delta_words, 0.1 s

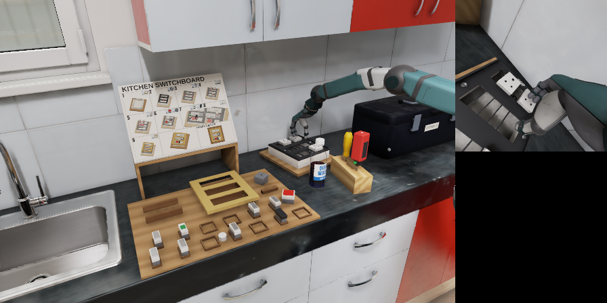R 318 555 1341, 7 99 -8, -53 10 84, 55, tips 15 12 124, 21 81 125, 4 81 125. Base. Camera 652, -2 42 91, 100 6 0

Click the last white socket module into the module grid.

R down 14 tipaway 0 close 1t500500500i500500500m500500500 B500500500
